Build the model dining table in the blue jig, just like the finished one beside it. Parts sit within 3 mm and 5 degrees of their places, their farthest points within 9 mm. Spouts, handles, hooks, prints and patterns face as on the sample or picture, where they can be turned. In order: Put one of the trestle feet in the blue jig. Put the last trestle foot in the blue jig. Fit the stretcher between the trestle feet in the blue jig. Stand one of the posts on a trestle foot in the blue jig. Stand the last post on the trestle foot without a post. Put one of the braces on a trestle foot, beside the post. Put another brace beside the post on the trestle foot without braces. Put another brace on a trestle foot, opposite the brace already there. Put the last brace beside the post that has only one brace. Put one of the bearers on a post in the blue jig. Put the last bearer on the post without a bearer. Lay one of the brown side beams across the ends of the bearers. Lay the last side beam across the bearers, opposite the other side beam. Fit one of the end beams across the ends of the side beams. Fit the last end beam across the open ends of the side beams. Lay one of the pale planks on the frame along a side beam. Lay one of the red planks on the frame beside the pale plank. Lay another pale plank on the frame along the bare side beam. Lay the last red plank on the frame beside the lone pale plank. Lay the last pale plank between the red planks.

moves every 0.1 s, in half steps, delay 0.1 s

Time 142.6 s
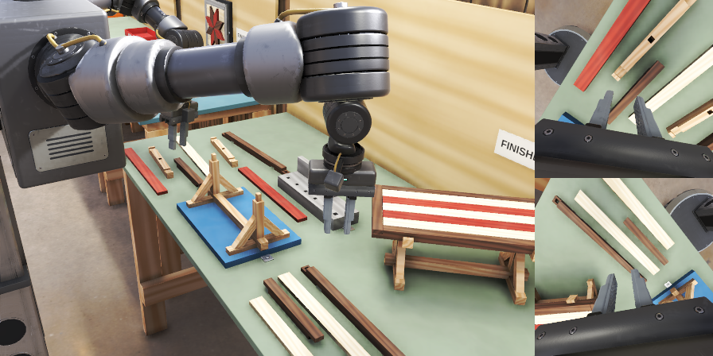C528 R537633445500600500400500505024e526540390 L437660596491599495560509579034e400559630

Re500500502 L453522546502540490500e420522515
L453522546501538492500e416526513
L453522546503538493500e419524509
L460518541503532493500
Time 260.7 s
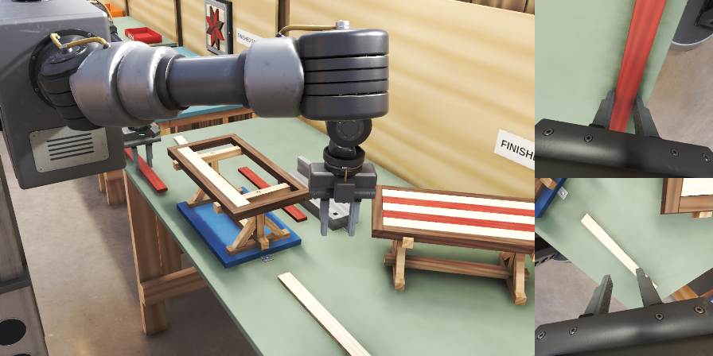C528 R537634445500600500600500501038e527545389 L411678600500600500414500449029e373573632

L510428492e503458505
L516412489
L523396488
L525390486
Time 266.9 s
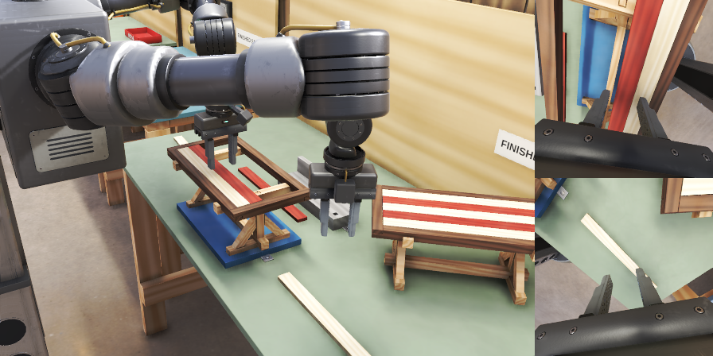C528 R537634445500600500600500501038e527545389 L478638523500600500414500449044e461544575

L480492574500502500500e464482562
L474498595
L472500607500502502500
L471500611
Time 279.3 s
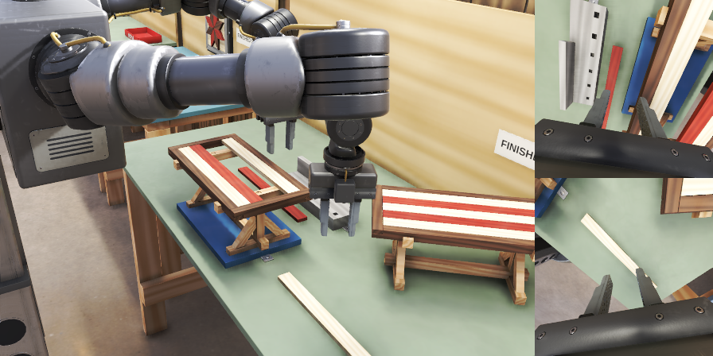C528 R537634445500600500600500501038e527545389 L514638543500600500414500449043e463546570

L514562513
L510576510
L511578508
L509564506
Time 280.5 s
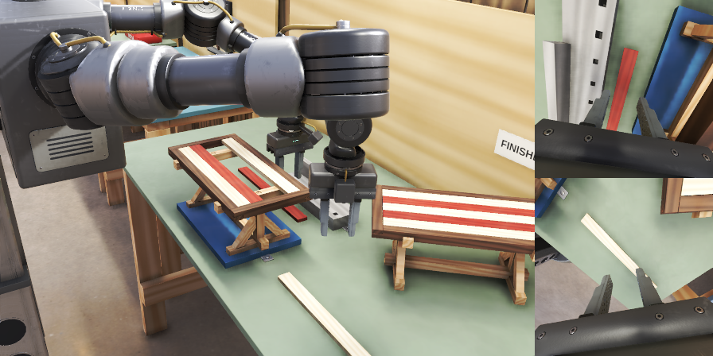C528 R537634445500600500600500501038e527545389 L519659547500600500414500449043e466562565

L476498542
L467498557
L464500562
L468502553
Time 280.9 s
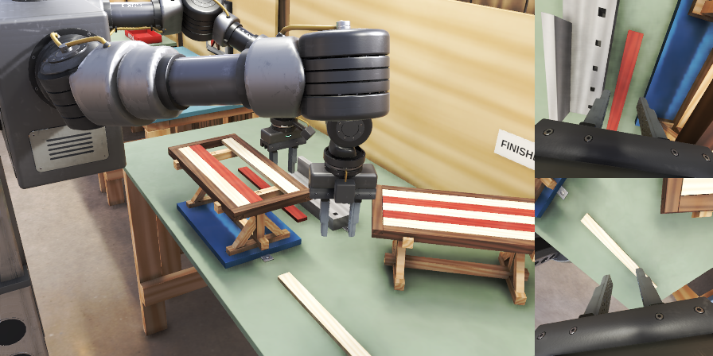C528 R537634445500600500600500501038e527545389 L513659557500600500414500449043e462560576

L477512534500502502500
L488522520
L495540507
L497554504
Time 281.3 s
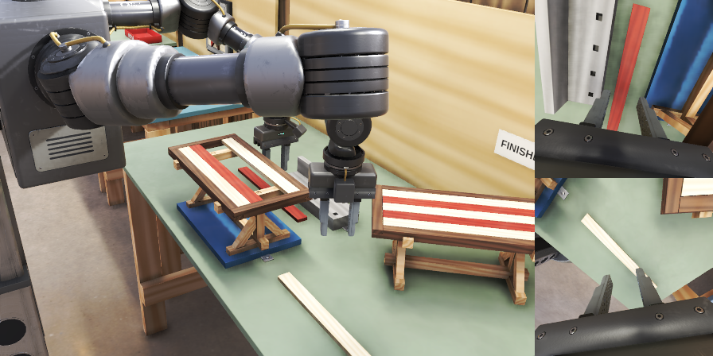C528 R537634445500600500600500501038e527545389 L510662562500600500413500450043e460561580

L498560502
L500560500
L500556500
L500552498
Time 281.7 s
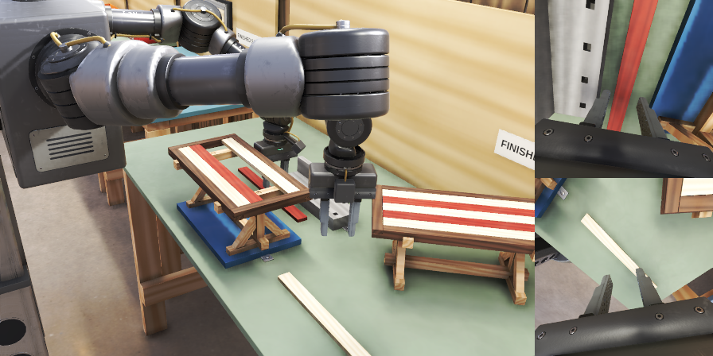C528 R537634445500600500600500501038e527545389 L510675562499600500413499450043e461572577

L500538498
L500526500
L500512502
hold
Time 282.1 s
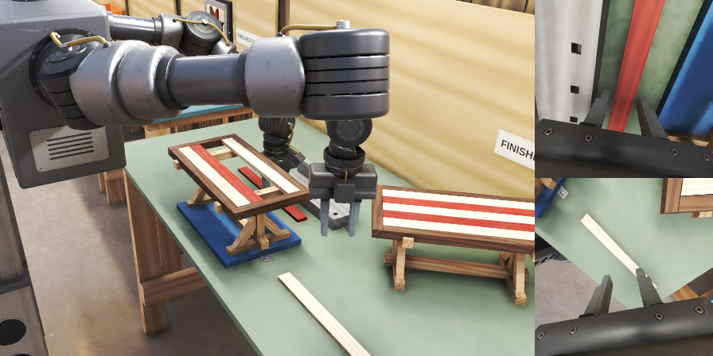C528 R537634445500600500600500501038e527545389 L510681562499600500414499450043e461576575

hold
L500500500500500500460
L500500500500500500460
L500500500500500500460
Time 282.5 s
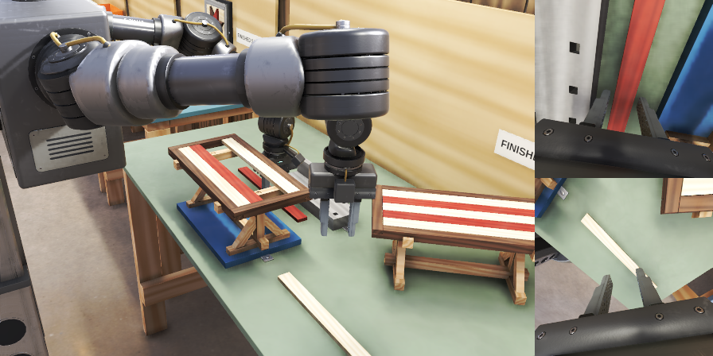C528 R537634445500600500600500501038e527545389 L510681562499600500413500450035e461576575

L500498500500500500465
L500498500
hold
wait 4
L498490500
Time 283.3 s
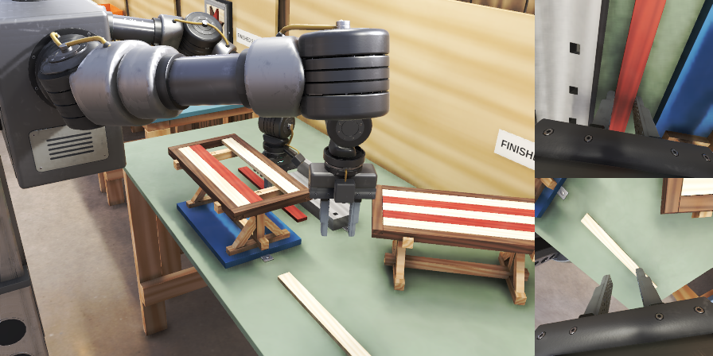C528 R537634445500600500600500501038e527545389 L510681562499600500413499450029e461576575

L500478500
L500462500
L500452502
L500448502
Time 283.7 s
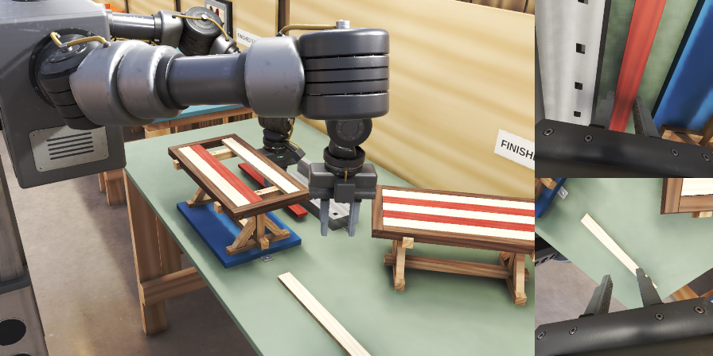C528 R537634445500600500600500501038e527545389 L510676562500600500413500450029e461573577

L500446500
L500448500
L500446500
L498448498
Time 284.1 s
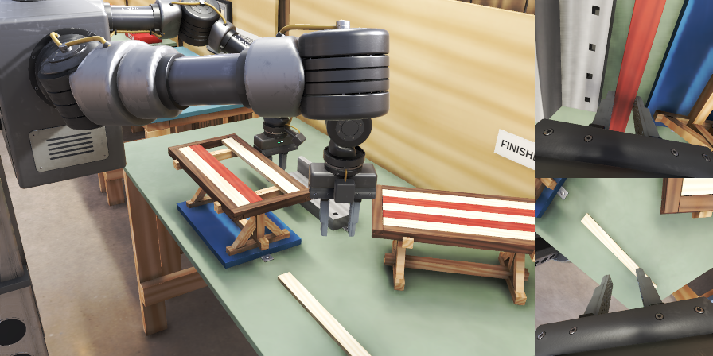C528 R537634445500600500600500501038e527545389 L510666562499600500413500450029e461565580

L496446497
L496440491
L493432482
L490422476
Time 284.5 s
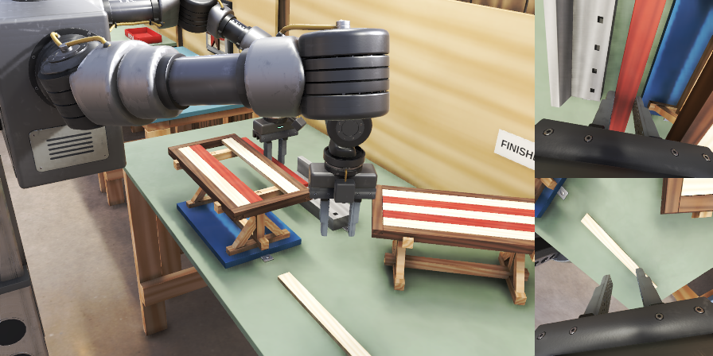C528 R537634445500600500600500501038e527545389 L510655561500600500414500450029e460558582

L489418471e492434500
L489424473
L488440475
L490460478
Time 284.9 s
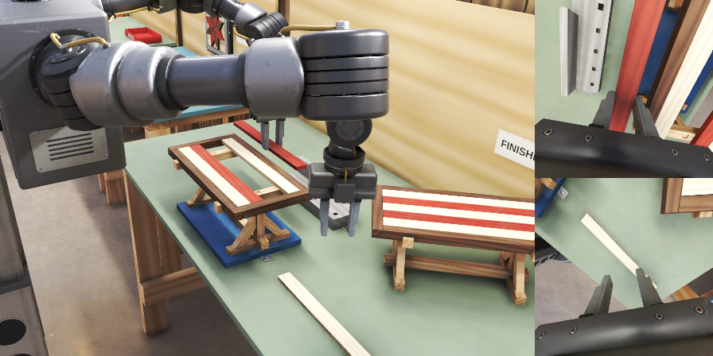C528 R537634445500600500600500501038e527545389 L507638555500600500413500450029e458544582

L490476478
L487486463
L480492445502498500500
L470496423
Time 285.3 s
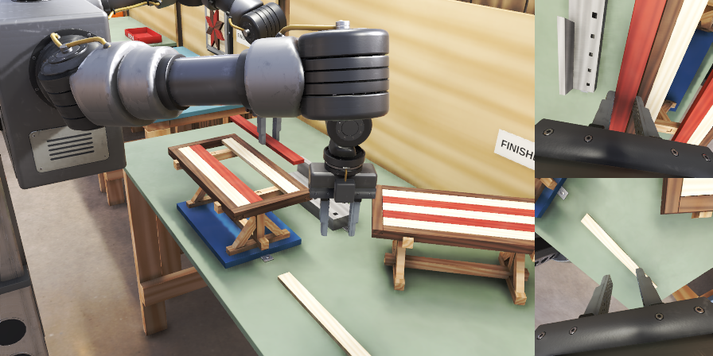C528 R537634445500600500600500501038e527545389 L505635550499600500414500450029e458542581

L462496407
L462498407502500502500
L467498416
L473502436
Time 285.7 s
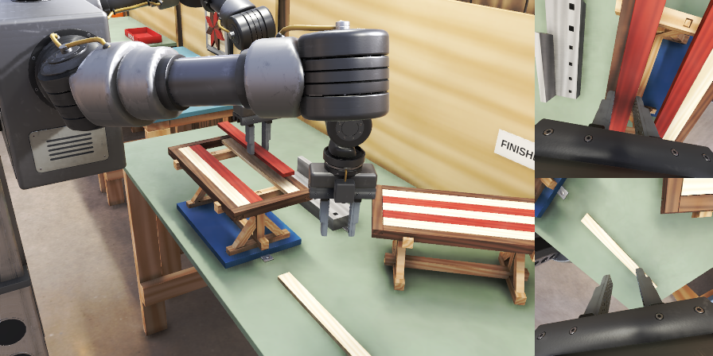C528 R537634445500600500600500501038e527545389 L498634533499600502414500449029e461541574

L481506452
L489512471
L494514487
L498510498
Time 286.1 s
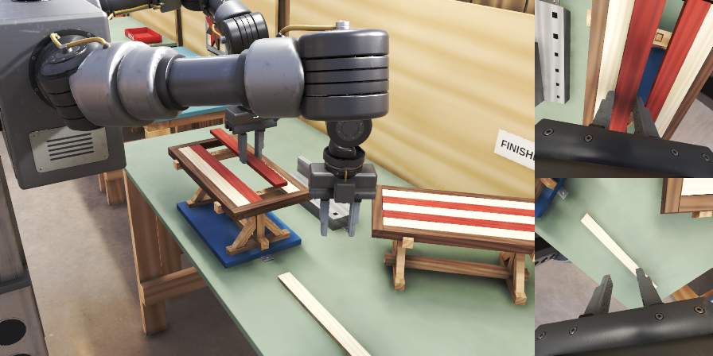C528 R537634445500600500600500501038e527545389 L495636524498600502414500449029e464543568

hold
hold
hold
L498506500
L498512500
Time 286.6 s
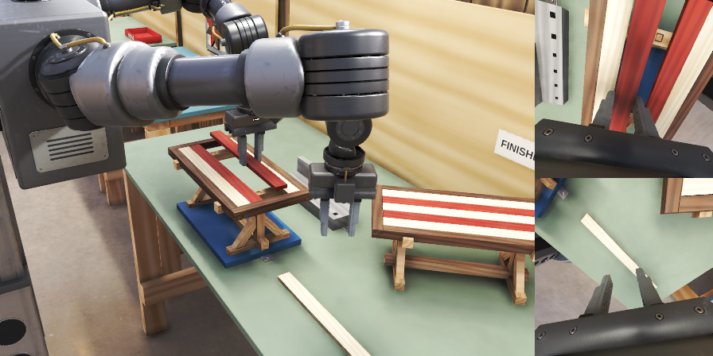C528 R537634445500600500600500501038e527545389 L495637524498600502414500449029e464544568

L500516500502500500500
L500514500
L500512500
L500508498
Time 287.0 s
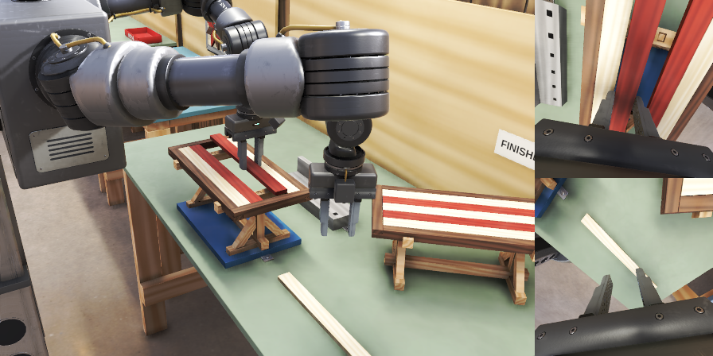C528 R537634445500600500600500501038e527545389 L495640524498600503414500449029e464545568

L502504498
L502502498498500498500
hold
L502500500
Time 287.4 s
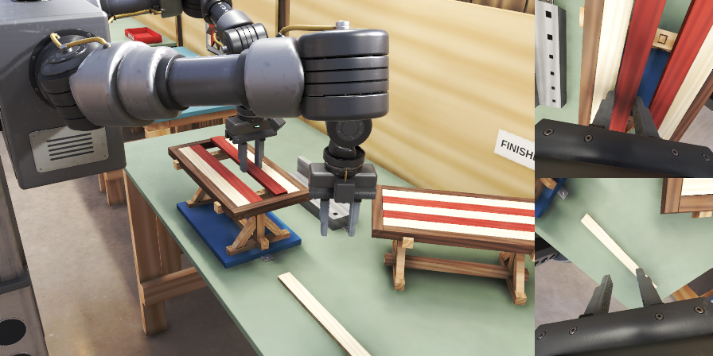C528 R537634445500600500600500501038e527545389 L495641523499600502414500449029e465546567

L502500502498500500500
hold
L499500504498500500500
hold
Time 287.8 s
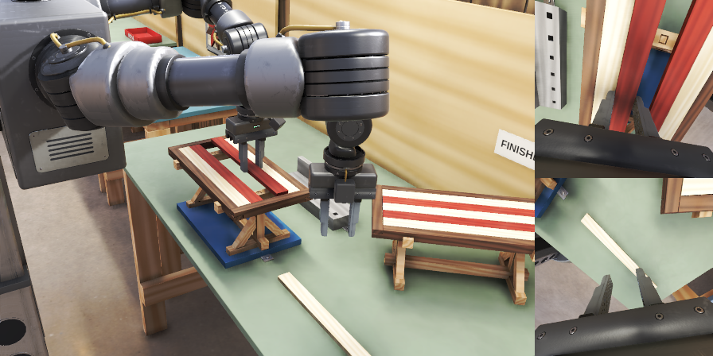C528 R537634445500600500600500501038e527545389 L496641524499600501414500449029e464547568

hold
hold
L500500500500500500510
L500500500500500500509
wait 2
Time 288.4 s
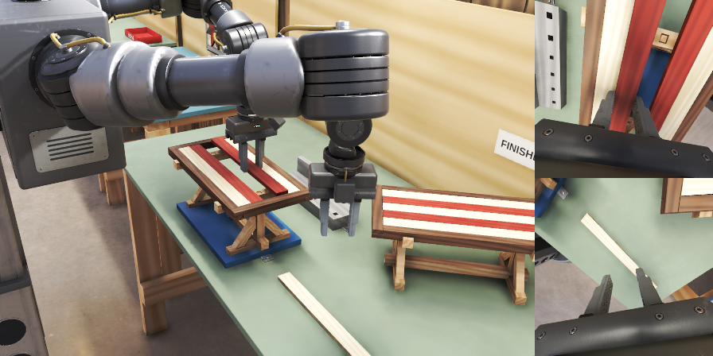C528 R537634445500600500600500501038e527545389 L496641524499600501414500449033e464547569

hold
hold
L498494500
L494488497500500498469
L481488490
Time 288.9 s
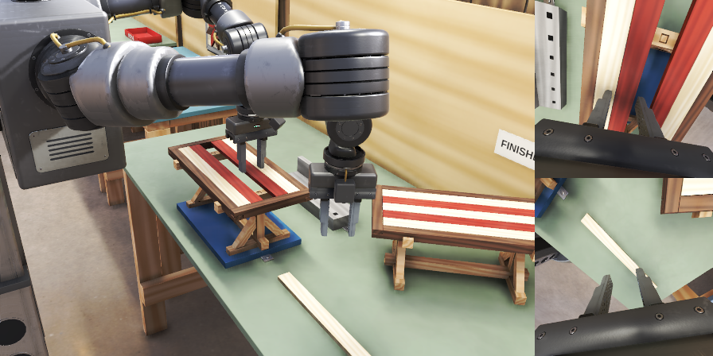C528 R537634445500600500600500501038e527545389 L496641524499600501414500449038e464547569

L471494482
L467500480
L473502483498500500500
L481508490
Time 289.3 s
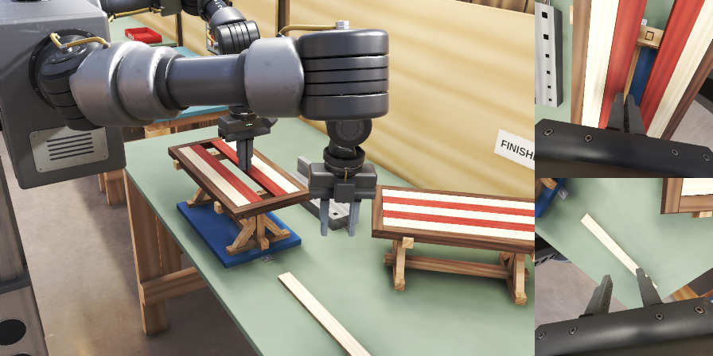C528 R537634445500600500600500501038e527545389 L490640521500600501414501449004e464546569

L491516496
L498518500
L500516500500500500511
L500510500
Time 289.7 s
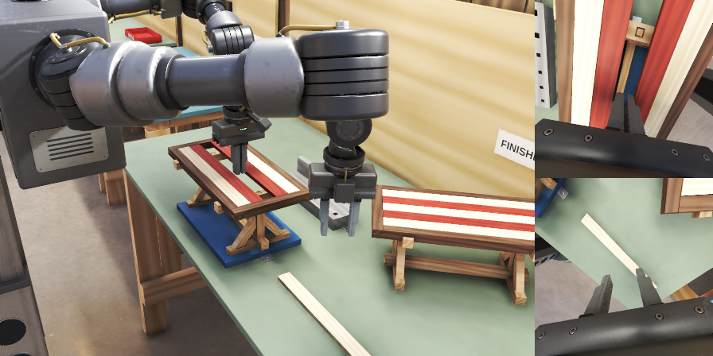C528 R537634445500600500600500501038e527545389 L489642520500600500414500449004e464548569

L498504500
hold
hold
hold
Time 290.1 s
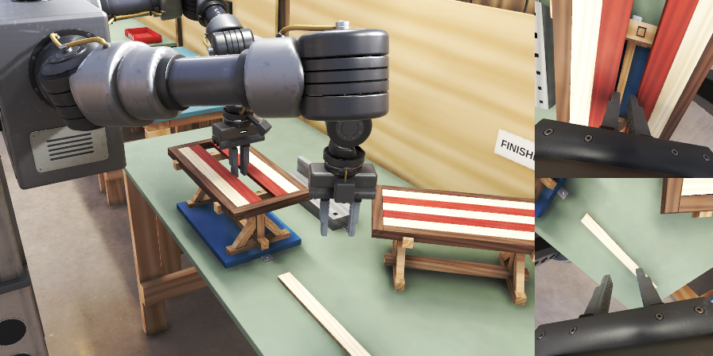C528 R537634445500600500600500501038e527545389 L489643520501600500414500449013e464549569

hold
hold
L500500500500500500496
hold
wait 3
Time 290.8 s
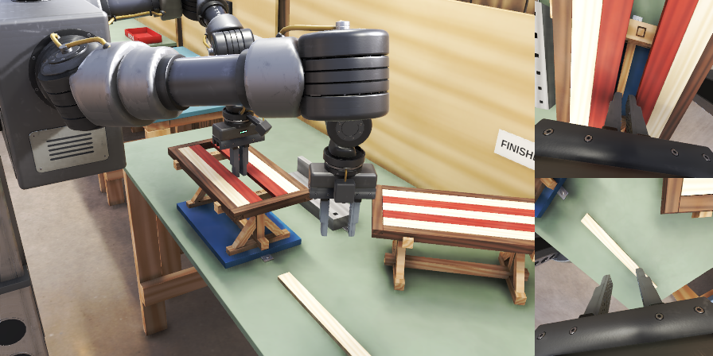C528 R537634445500600500600500501038e527545389 L489643520500600500414500449009e464549569

hold
R495506503500498500506 L498490500
R493512507500494500500 L498478502
R485526514500486500500 L497466507
R480538519500480500500 L491466517500498500500
R473554525500472500500 L482474533500494500500
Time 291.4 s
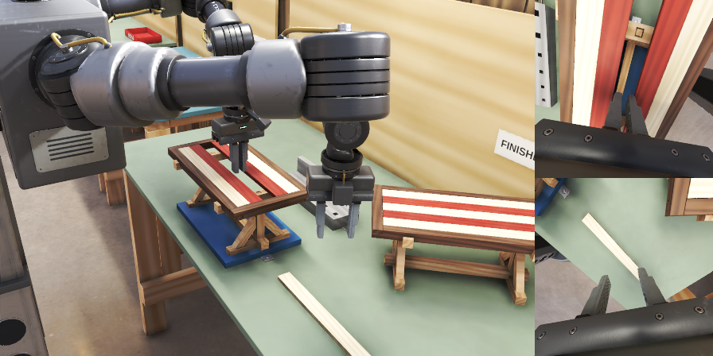C528 R536637446500600500600500507044e528547391 L488639520501600500414501449009e463545571

R470564531500466500500 L472486552500492502500
R467568535500464500500 L461494576500488502500
R465568534500464500500 L452496593500486500500e454490585
R468562531500468498500 L444498601500484500500e442490593
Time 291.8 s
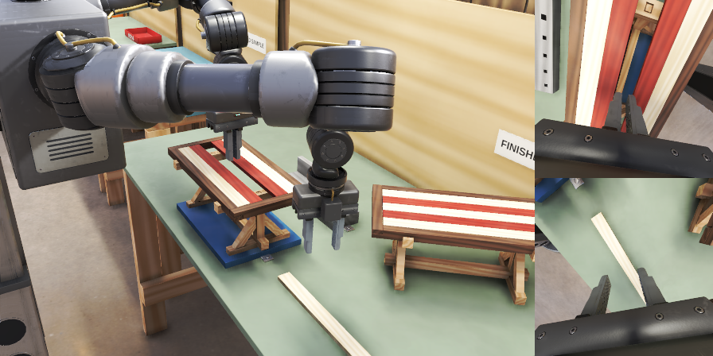C528 R531648451500600500597500526044e531552397 L483636529500600500417500445009e459543580

R471556527500472498500 L442498605500484500500e433492595
R478544522500476500500 L442498603500484500500
R483534517500482500500 L444496603500484500500
R488524510502488500500 L444498603500482502500
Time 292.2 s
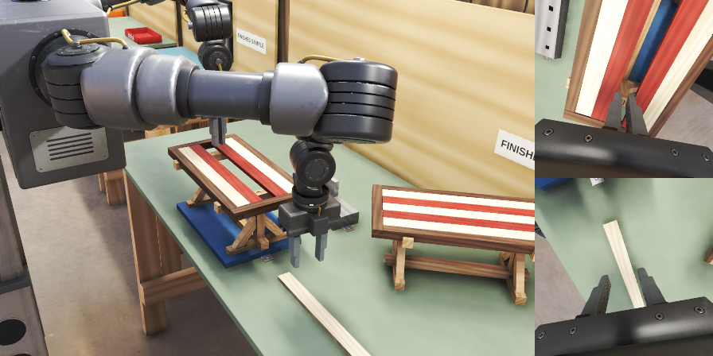C528 R525659457500600499589500545044e534559406 L473635549501600500423501436009e446542598

R493514505502492500500 L444498603500482502500
R498506502 L444498601502484500500
L442498603502484500500e400498567
L444498605500484500500e396496558
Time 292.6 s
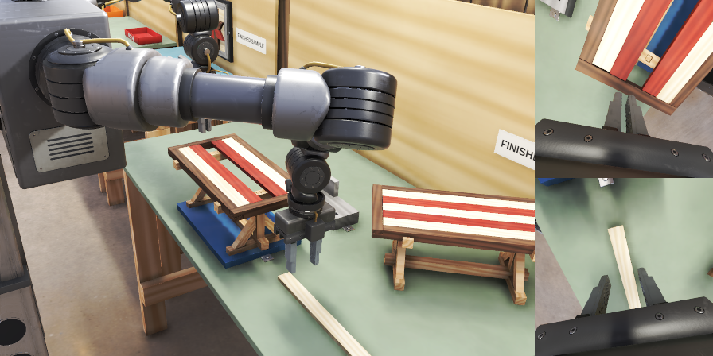C528 R523663458500600500586500551044e534562407 L462635570500600500431500427009e428542615

L444498603500484500500
L444498603500484500500
L444496601502482500500
L447498596500484502500
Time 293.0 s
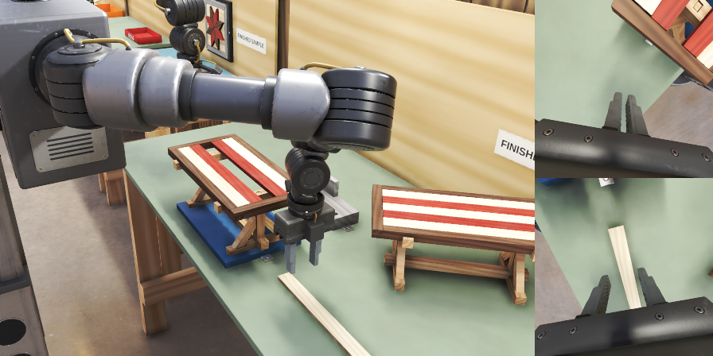C528 R523663458500600500586500551044e534562407 L451635590501600500439500420009e407542626

L453498587500486500500
L462498570500490500500
L469498555502490500500
R500500500 L481498535e473496503
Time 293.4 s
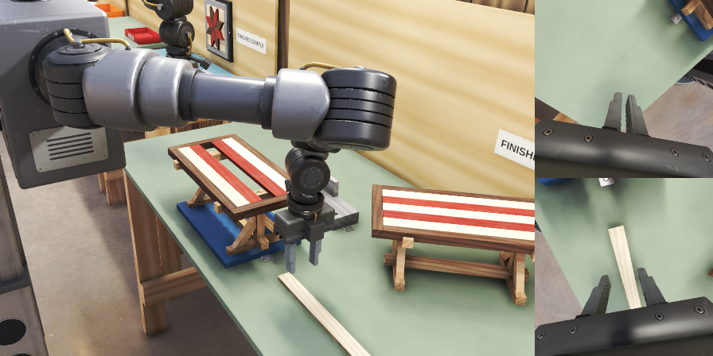C528 R523663458500600500586500551044e534562407 L441634608501600499448500415009e389545631

L488500522502496500500
hold
L497500504
hold
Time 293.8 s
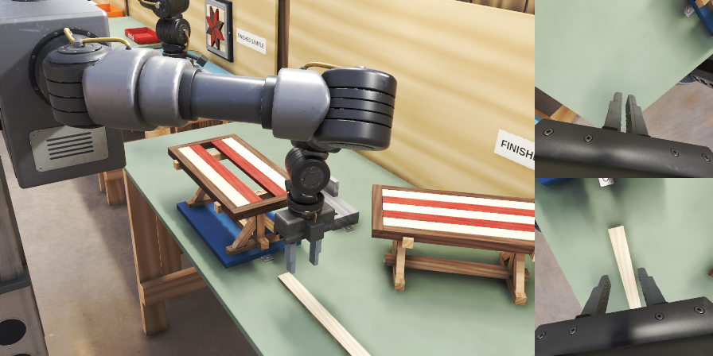C528 R523663458500600500586500551044e534562407 L439634613501600500450500413009e385545631

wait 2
R505504493
R512508482
R522518461e492502466
R531524445
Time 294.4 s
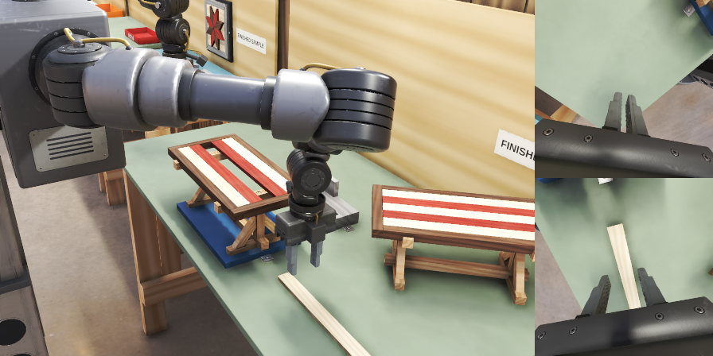C528 R524664457500600500586500551044e534562406 L439634613500600500450500413009e385545631

R539532432
R540534430
R538536438
R530538451498500500500
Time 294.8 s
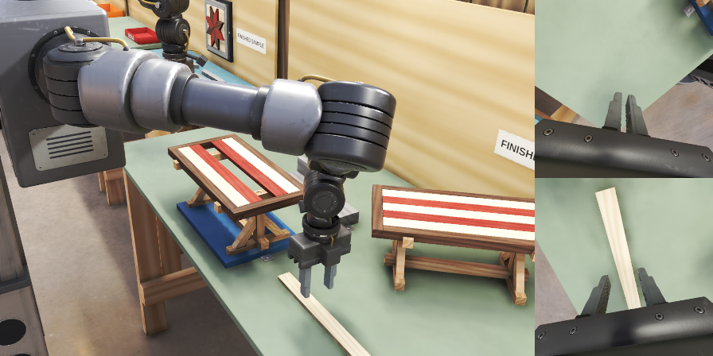C528 R532670444500600500586500550044e530565393 L439634613500600500450500413009e385544631

R518542471e491534482
R509544485e494538491
R503536494
R502524500
